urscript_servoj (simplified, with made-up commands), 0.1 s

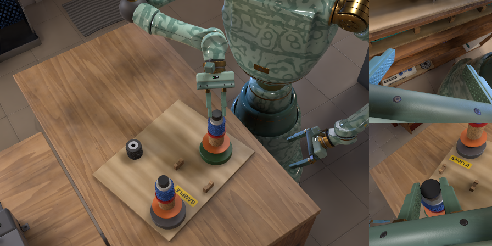R joints 97 32 -94 124 64 -79 -84, 493 -12 1082, 66 39 -64, 51 -86 1, 30. L joints -15 49 -27 105 98 -32 110, 291 203 737, 35 -70 -63, -91 -42 -4, 110. Torso joints 352. Base. Camera 1275 352 2196, -51 -31 -80, -48 88 -4
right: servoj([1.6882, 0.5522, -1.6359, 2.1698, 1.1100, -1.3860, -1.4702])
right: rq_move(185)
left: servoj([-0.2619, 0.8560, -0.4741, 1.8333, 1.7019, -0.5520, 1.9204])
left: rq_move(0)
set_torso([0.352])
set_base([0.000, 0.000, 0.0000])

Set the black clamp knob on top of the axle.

right: servoj([1.6856, 0.5516, -1.6372, 2.1683, 1.1062, -1.3845, -1.4705])
right: rq_move(132)
set_base([0.000, 0.000, 0.0001])
